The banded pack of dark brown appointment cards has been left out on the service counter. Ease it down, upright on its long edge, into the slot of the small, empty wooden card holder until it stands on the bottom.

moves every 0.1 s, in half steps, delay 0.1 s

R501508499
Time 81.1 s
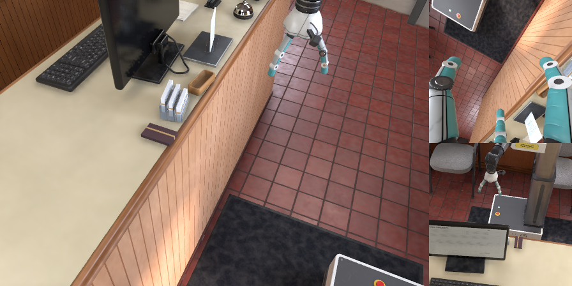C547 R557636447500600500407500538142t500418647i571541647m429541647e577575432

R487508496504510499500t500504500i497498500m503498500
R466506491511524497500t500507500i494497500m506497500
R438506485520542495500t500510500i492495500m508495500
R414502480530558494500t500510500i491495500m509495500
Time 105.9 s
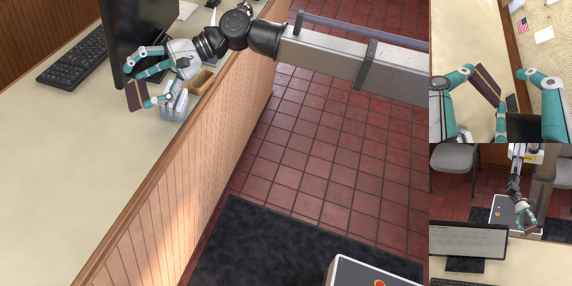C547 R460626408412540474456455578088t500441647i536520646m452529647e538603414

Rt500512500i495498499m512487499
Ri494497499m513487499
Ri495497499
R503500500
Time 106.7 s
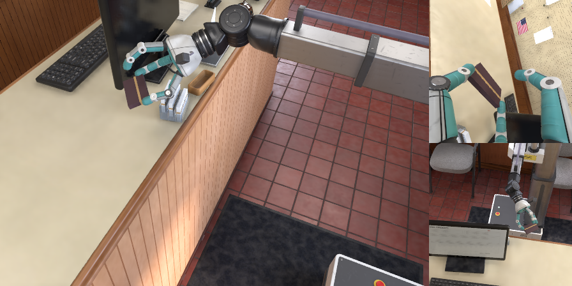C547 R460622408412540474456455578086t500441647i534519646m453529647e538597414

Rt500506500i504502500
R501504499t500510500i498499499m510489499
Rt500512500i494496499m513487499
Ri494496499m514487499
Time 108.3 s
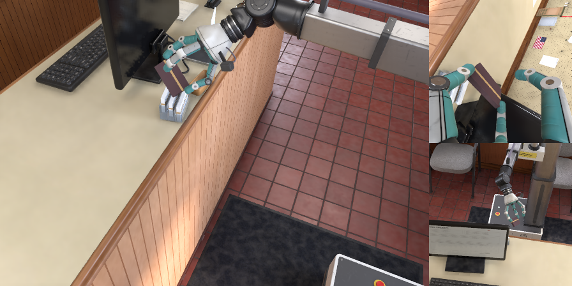C547 R482631425423560478437424514084t500441646i532518645m453529647e552595426

R542552543547466483500t500507501i506503501m505491500
R540550545547464483500t500506500i507504501m504492500
R537546547546462481500t500505500m504493500
R534544547544460480500t500509500i499500500m509490499
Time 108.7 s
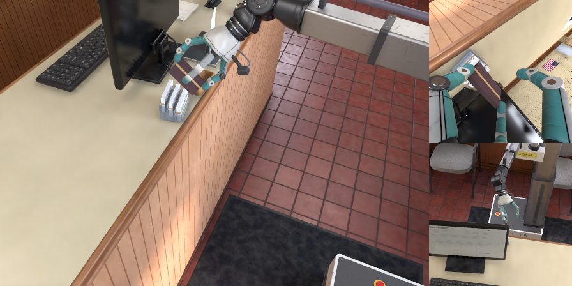C547 R489639433433572483431431478089t500441647i536521646m452529647e553595431

R533544549541458480500t500512500i494496499m513487499
R532540550540456478500i493496499
R529538553537456478500t500512500
R526534553534454478500t500511500i499499500m510487499
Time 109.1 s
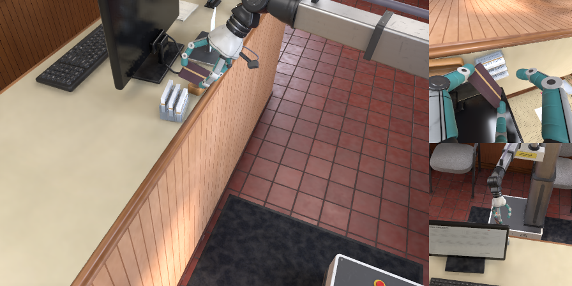C547 R497647445450586490437456436085t500441646i533519646m454529647e549595439

R523532553532454475500t500509500i503502500m507488499
R520530556530452474500t500507501i505503501m505490500
R516526557529450475500t500506500i506504501m504492500
R513522557526450475500t500505500i505503501m504493500
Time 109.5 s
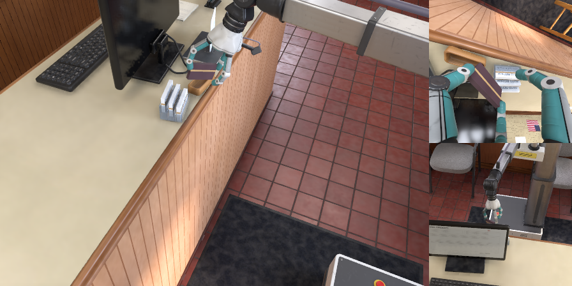C547 R501653456468595496458483411087t500441647i535520646m453529647e542595446

R512520558523450472500t500509500i500500499m507490499
R507516557520452472500t500512500i494497499m512487499
R502512548515460478500i493496499m513486499
R502510534510472485500t500512500
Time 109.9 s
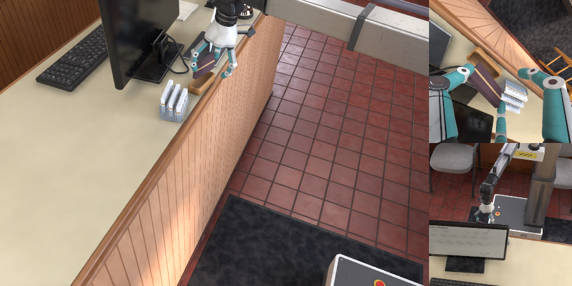C547 R503655468486599503491502400087t500441646i535520646m453529647e532595453

R503508517506484492500i498499500m511486499
Rt500509500i503501500m507488499
Rt500507500i505503500m505490499
Rt500506500i506503501m504492500
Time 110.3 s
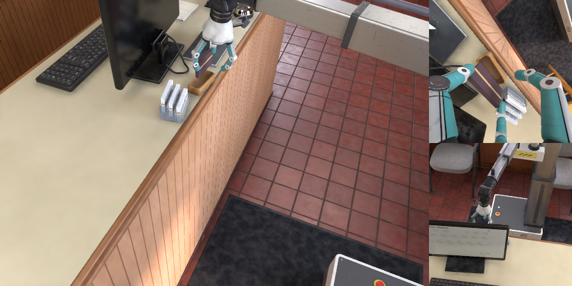C547 R503656472491599506501506400085t500441646i533519646m453529647e530595455

Rt500505500i505503501
Rt500508500i501500500m508490499
R503512500t500512500i495497499m513487499
R503526500i493496499m513486499e499518501
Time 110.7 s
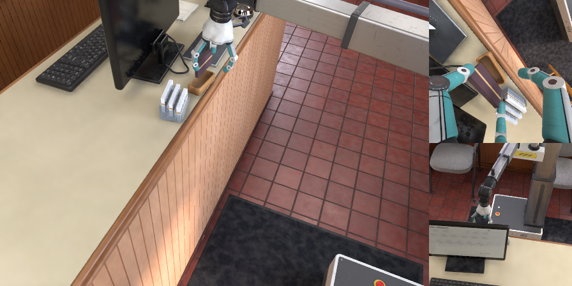C547 R503656472491599506501506400089t500441646i537521646m453529646e530596455

R503540500e499534501
R501546499t500511500i498499500m511486499e499540501
R501538499t500509500i503502500m507488499e499532501
R501522499t500507501i505503501m505490500e499516501
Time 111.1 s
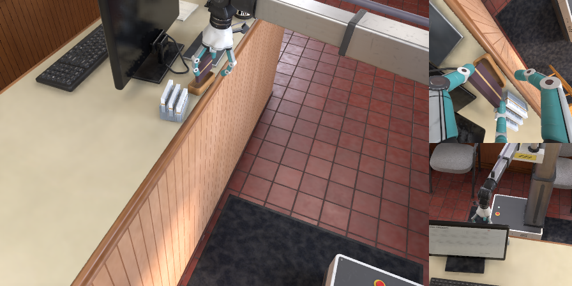C547 R503661472491599506501506400084t500441646i531518645m454530646e531601455

Rt500506500i507504501m504492500
Rt500505500m504493500
Rt500508500i501500500m507490500
Rt500511500i495497499m512487499
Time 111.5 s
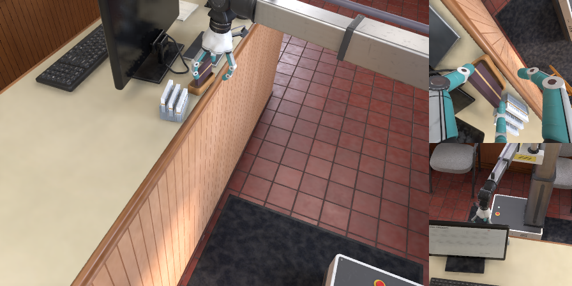C547 R503663472491599506501506400090t500441646i538522646m452529646e530603455

Rt500512500i493496499m513487499
Rm513486499
Ri498499500m511487499
Rt500509500i502501500m508488499
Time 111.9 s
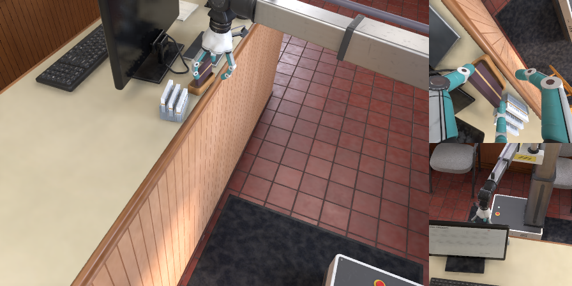C547 R503663472491599506501506400085t500441646i532518646m454530647e530603455

Rt500507500i505503500m505490499
Rt500506501i506504501m504492500
R497506500500504503500t500505500i505503501
R494506500501508504500t500508500i501501500m507490499
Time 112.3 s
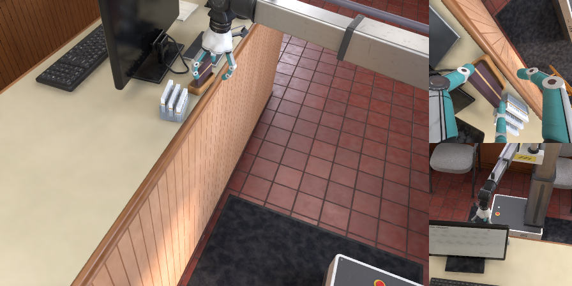C547 R503663472490599506500506400089t500441647i537522646m452529646e530603455

R496506501501506504500t500512500i495497499m512487499
Ri493496499m513486499
hold
Ri498499500m512486499
